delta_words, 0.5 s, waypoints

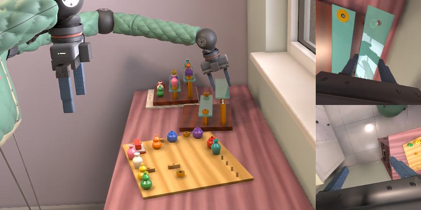R -194 283 945, 0 100 0, 4 0 100, 110. L 228 563 1908, 27 96 -3, 96 -27 -11, 53. Base. Camera 1463, -2 31 95, 100 7 0

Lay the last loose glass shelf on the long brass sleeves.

R right 0 L down 19 tipaway 0 close 8 B500500500
